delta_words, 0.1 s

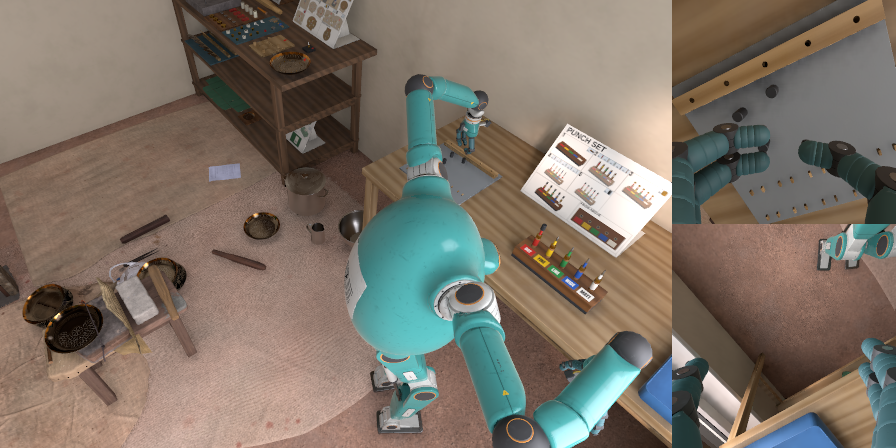R 572 1068 411, 0 100 0, -7 0 100, 126, tips 0 -75 146, 12 74 147, -12 74 147. L 520 1200 1468, -1 100 6, 18 6 -98, 21, tips 0 20 130, 12 -19 131, -12 -18 131. Base. Camera 1306, 0 75 66, 100 0 0

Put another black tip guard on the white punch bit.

R right 0 L left 15 down 12 away 43 ccw 3 open 1t500500500i500500500m500500500
